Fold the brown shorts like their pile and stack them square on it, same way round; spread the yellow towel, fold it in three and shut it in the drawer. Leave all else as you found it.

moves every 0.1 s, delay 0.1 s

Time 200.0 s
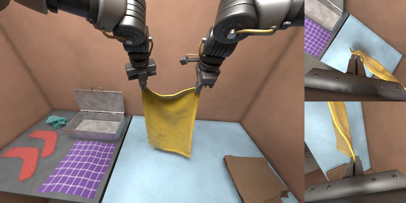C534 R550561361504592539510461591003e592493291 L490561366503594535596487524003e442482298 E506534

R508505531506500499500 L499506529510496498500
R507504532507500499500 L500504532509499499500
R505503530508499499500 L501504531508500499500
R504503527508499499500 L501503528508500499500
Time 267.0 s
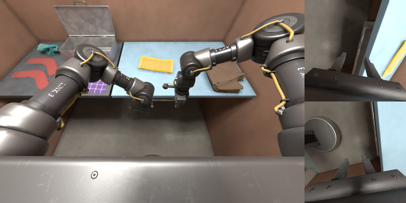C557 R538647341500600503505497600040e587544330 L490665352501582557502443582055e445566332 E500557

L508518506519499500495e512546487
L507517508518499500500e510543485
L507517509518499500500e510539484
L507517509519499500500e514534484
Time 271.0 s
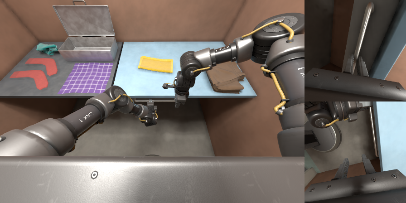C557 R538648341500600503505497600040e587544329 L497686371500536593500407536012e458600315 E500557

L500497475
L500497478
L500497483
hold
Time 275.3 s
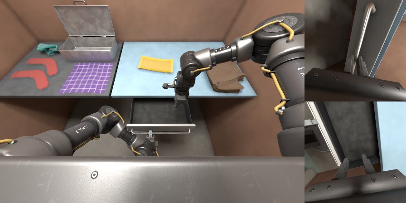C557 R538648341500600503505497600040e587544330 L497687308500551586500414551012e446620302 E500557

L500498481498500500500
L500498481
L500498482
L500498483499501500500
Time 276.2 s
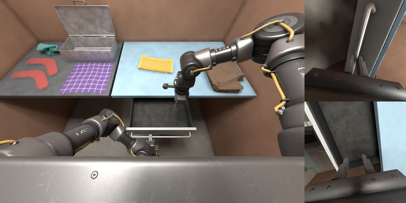C557 R538647341500600503505497600040e587544330 L497687302500552585500415552012e446622299 E500557

L500498497
L500498496
L500497493497500500500
L500492488493501499500
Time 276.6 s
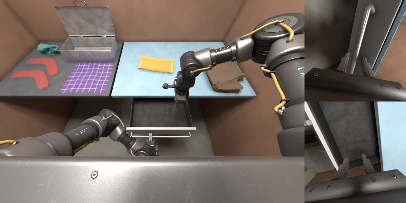C557 R538647341500600503505497600040e588544331 L497686301500553585500415553036e446623300 E500557

L499481484489502497500
R500500500500500500503 L498470483488502495500e472498504
R501500504 L498465493491503491500
R502501508500501500500 L499465505496504488500
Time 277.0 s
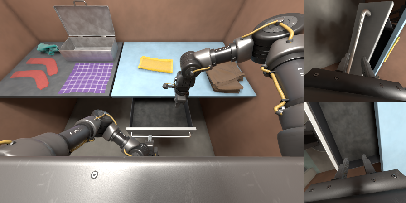C557 R538648342500600503504497600040e588544330 L497677295505565576498424565036e438623300 E500557

R503502511500502500500 L499465513499505487500
R503502510 L499466513500504488500
R502500506500501500500 L499477509500502492500
L500491503
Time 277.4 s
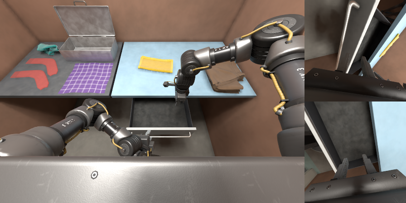C557 R539648345500600503506497600043e588545330 L496663299521565574489427567036e431614309 E500557

R500499500
hold
hold
hold
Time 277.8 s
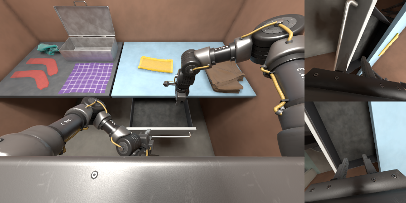C557 R539648346500600503507497600043e588545330 L497663300521564574488427567036e430613311 E500557

hold
hold
hold
R501500505500501500500 L499494518498501498503
R502501509499501500503 L498489536495502497504
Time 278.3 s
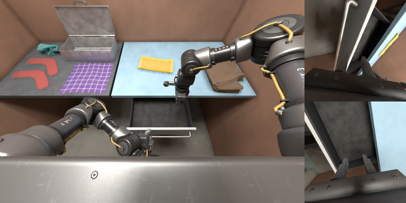C557 R539648346500600503507497600043e588545330 L497663300521564574488427567036e430613311 E500557

R502502511499502500500 L496488547494502496500e463467519
R501502511500502500504 L495491546494503496500e463470514
R501502510 L495492545494503495500
R502501510500501500500 L496494543494503496504
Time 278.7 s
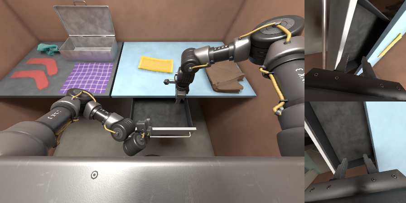C557 R540649350500600502509498600047e587545330 L496659316526568568486433573040e417602316 E500557

R502501510499502500500 L496495545494502496500e456518473
R501501510499502500503 L493498544494502496500e468520473
R500502510 L492497545494502496500e481503490
R500502511500501500500 L494497544494503497504
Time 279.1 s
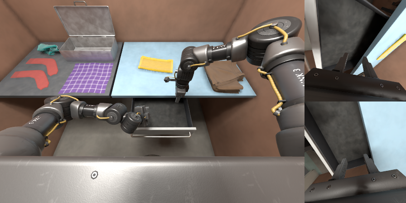C557 R540649354500600501511499599050e586546331 L494657334532572561485440579044e401606309 E500557

R500502511500502500500 L493497539492504502500
R499502510500502500503 L489498532489505507500
R498501510 L487497527487505510500
R498501510500501500500 L487497527486504511504
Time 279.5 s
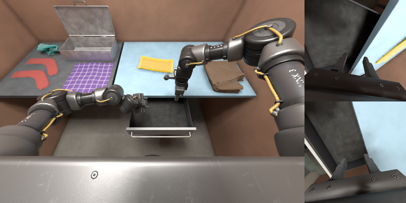C557 R540650358500600501513499599053e584547331 L490656350534579550491449586048e401599313 E500557

R498501510500502500500 L490497527486504512500
R498502510500502500500 L492497527486505512500
R498502510 L493496526486505511500e532464524
R497502510500501500504 L494496525486505511504e536458523
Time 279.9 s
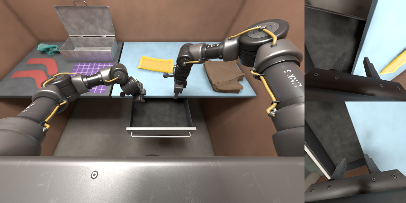C557 R539651362500600501515499599053e581548332 L486655361523592532504467594052e411587323 E500557

R496501511500502500500 L494495527487505512500e544455521
R496501510500502500505 L495495527487505511500e553463516
R497502509 L495496525488504510500e556470510
R498501508500501500500 L495497521489504509500e562476505
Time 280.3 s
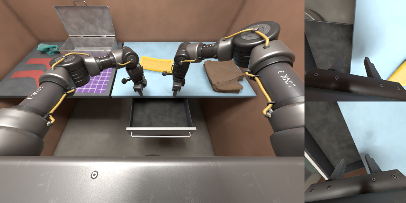C557 R538652367500600500518500598058e578550332 L483654372510599512514487598056e428571331 E500557

R498501507 L496496517492503507500e558484500
R498500504500501500500 L498495511496502504503
hold
hold
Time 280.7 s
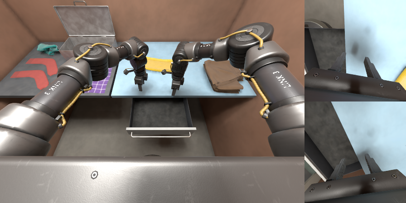C557 R537652369500600500519500598058e574550333 L482652379500600500519500598058e449564332 E500557

hold
hold
hold
hold
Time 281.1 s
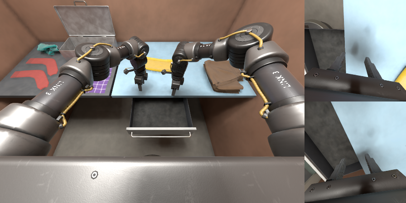C557 R537652369500600500519500598058e575550333 L482652379500600500519500598059e450564332 E500557

hold
B502500500
B508500500
B518500500
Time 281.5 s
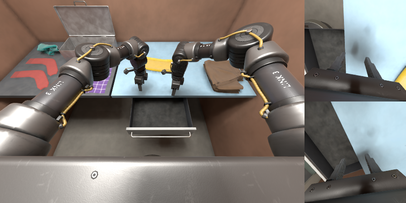C557 R537652370500600500519500598058e575550333 L482652379500600500519500598059e450564332 E500557

B529500500
R501502503 B539500500
B548500500
R500501502 B555500500
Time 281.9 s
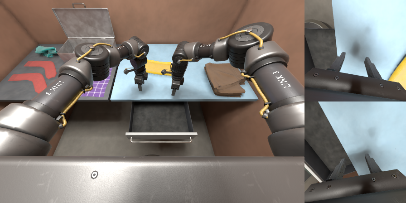C557 R537652370500600501519499598058e575550334 L482652380500600500519500598059e450564333 E500557

B560500500
B562500500
B564500501
B562500501
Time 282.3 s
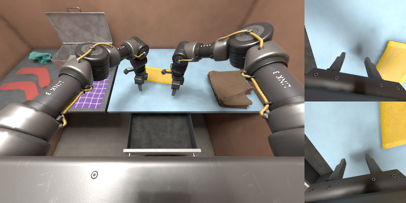C557 R537652370500600500519500598058e575550333 L482652379500600500519500598059e450564332 E500557

B559500500
B555500500
B548500500
B540500500
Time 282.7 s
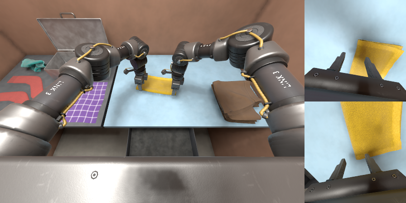C557 R537652369500600500519500598058e575550332 L482652379500600500519500598059e450564331 E500557

B530500500
B519500500
B509500500
hold
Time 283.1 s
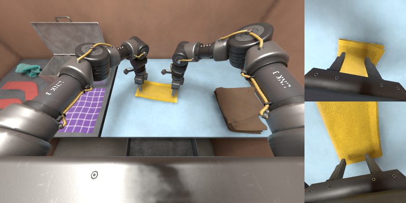C557 R537652369500600500519500598058e575550332 L482652379500600500519500598059e450563331 E500557

hold
hold
hold
hold
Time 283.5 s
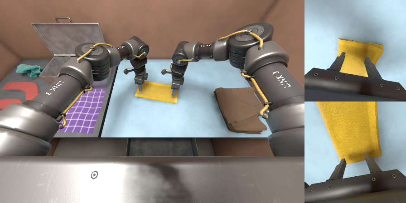C557 R537652370500600500519500598058e575550333 L482652379500600500519500598059e450564332 E500557

R497510494 L502509495
R494518487 L504517488500499500500e494507500
R494522488 L504522488e497509499
R496519494 L502519494e501509498
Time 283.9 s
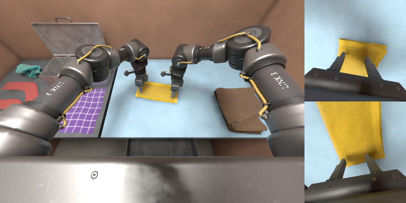C557 R536656367500600500519500598058e575553333 L482656377500600500519500598059e449565332 E500557

R498516498 L502516498e504510497
R499513499 L501513499
R500507500 L500507499500500500497
L500503500500500500496
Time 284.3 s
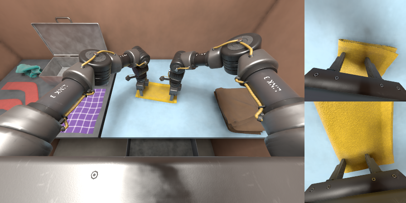C557 R535662366500600500519500598058e573558332 L483662375500600500518500598059e450569331 E500557

L500503500500500500490
L500503501500500500503
hold
hold
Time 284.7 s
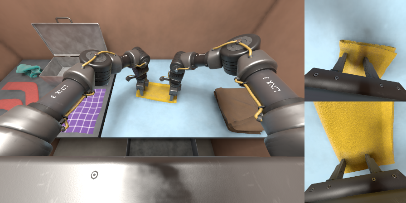C557 R535662366500600501519499598058e573558333 L483662376500600500518500598049e450569331 E500557

hold
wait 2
R500503501499500500494 L500503501499500500494
R501503502499500500490 L500503503499500500490
R501503504499500500490 L500503504500500500490
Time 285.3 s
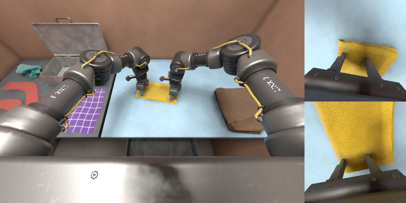C557 R535662366500600500519500598058e573558333 L483662376500600500519500598058e450569331 E500557

R501504504500500500490 L500503504500500500490
R501503504500500500500 L500503504
R501503504500500500491 L501503505500500500490
R502503505 L501503505500500500490
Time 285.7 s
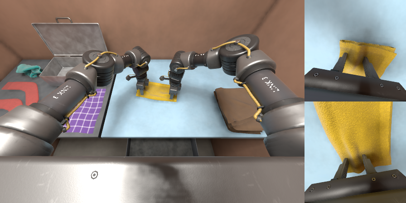C557 R535662367500600500519500598042e572558333 L484662377500600500519500598048e452569331 E500557

R502504504499500500495 L500503505
R502503505 L500503505
R502503505500500500493 L500503504500500500490
R502503505 L501503504500500500490
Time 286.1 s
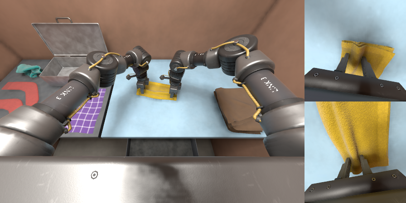C557 R535662369500600500519500598024e572558333 L484662379500600500519500598038e456570330 E500557

R502504504500500500492 L501503504500500500490
R502504504 L501503505500500500490
R502504504 L500503504499500500490e512503496
L500504503e509502497
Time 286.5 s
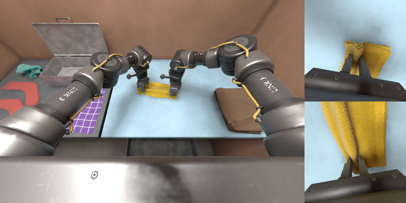C557 R535662370499600500519500598018e571558333 L484662380500600500519499598020e459570329 E500557

hold
hold
R501504502500500499491 L499503502500500500491
hold
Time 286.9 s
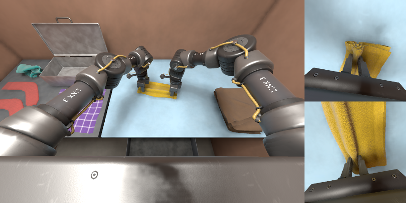C557 R535662371499600500519500598018e571559333 L484662381500600500518500598018e461570329 E500557

L499504501
hold
R501504500499500500493 L499504501500500501493
R501505500499500500493
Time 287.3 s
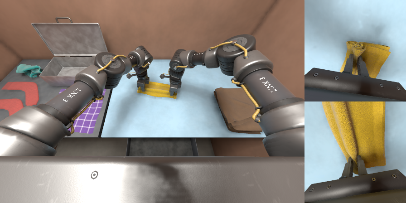C557 R535662371500600501519500598013e570558333 L484662381501600500518500598013e461570329 E500557

hold
hold
hold
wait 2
R502501499 L499500499
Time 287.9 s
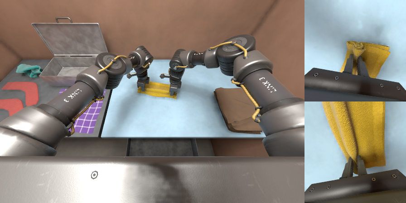C557 R535662371500600500519500598013e570559333 L484662381500600500518500598013e461571329 E500557

R502497498500499500500 L500497498
R502493498 L500493496500499500500
R502489496500499500500 L500488494
R503485494500498500500 L501484491500498500500
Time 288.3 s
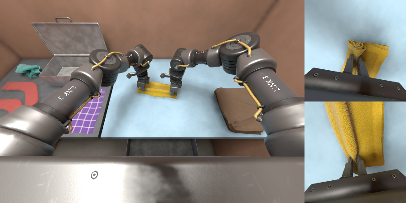C557 R536660370500600500518500598013e572557332 L484660379500600500518500598013e458568329 E500557

R503483492500497500500 L502482489
R504481491499497500500 L502481487500497500500
R504480491499497500500 L503480485500497500500e480482505
R504480489500497500500 L503479483499496500500e482479503
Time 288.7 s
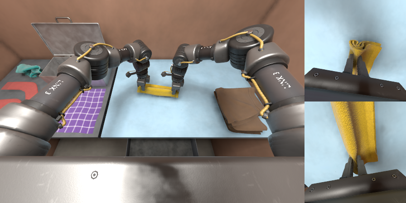C557 R537653367499600500515500599013e576551333 L485653375500600501515499599013e449563332 E500557

R504479487500496499500 L503478481499496500500e485476503
R505479486500495499500 L503479478499496500500e487474503
R505477487500495500500 L504478478500495500500e488474501
R506479486499495500500 L504479477500495500500e488478501
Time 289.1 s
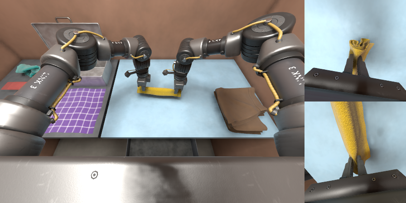C557 R539644362500600500509500600013e581544332 L487644367500600500510500600013e442553334 E500557

R505480486499495500500 L504480478500495500500e490478500
R505483487500496500500 L504483480499496500500
R504485489500496500500 L503485482499496500500
R503488491 L503488486499496500500
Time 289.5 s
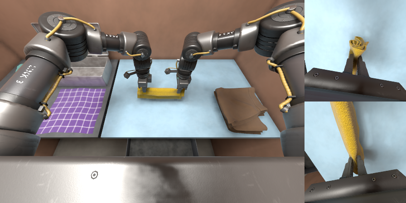C557 R541636357500600500504500600013e587537330 L488636358500600500504500600013e438544334 E500557

R502492494499497500500 L502492490e500489499
R501496497 L501496495e502491499
R500498499500499500500 Le500497500
hold
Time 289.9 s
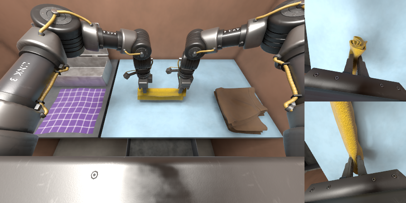C557 R542633355500600499501501600013e589534329 L489633355500600500501500600013e437540333 E500557

R500500500 L499500500500499500500
hold
R500500500500499500500
hold
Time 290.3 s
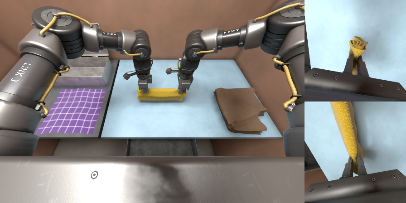C557 R542634354500600500501500600013e589535329 L489634355500600500501500600013e437541333 E500557

hold
hold
hold
hold
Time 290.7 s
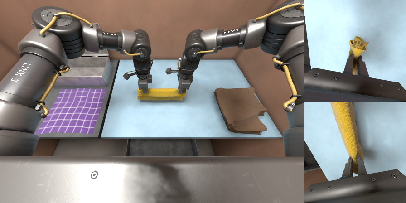C557 R542634355500600500501500600013e589535329 L489634355500600500501500600013e437541333 E500557

hold
hold
hold
hold
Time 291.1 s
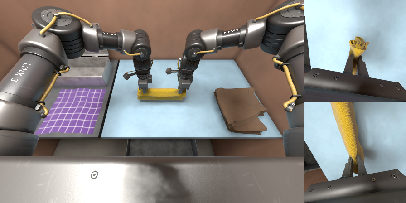C557 R542634355500600500501500600013e589535329 L489634355500600500501500600013e437541333 E500557

hold
hold
hold
hold
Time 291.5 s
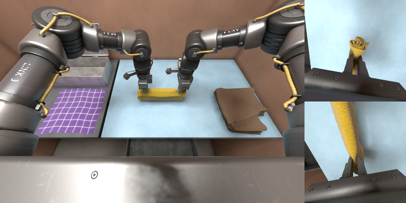C557 R542634355500600500501500600013e589535329 L489634355500600500501500600013e437541333 E500557

hold
hold
hold
hold
